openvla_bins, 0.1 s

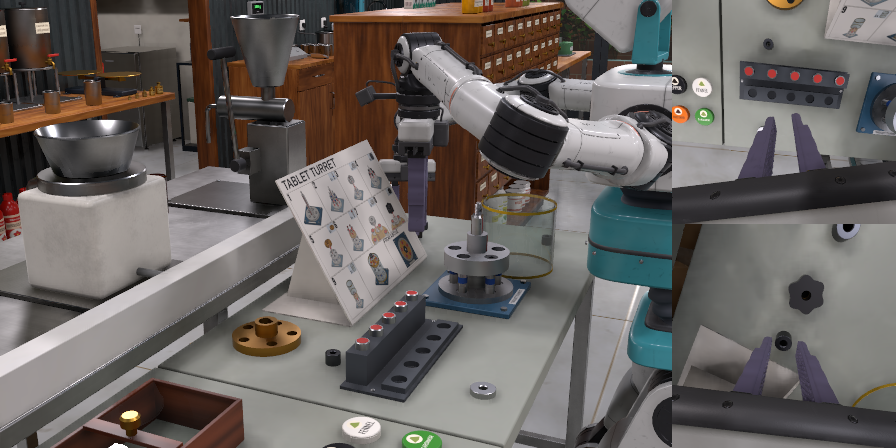R 167 14 1906, 1 98 17, 100 0 -4, 35. L 128 -5 1269, 2 96 29, 20 -28 94, 23. Base. Camera 614, -2 -96 -29

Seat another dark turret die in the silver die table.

128 133 129 128 128 128 70 128 128 128 128 128 128 46 128 128 128
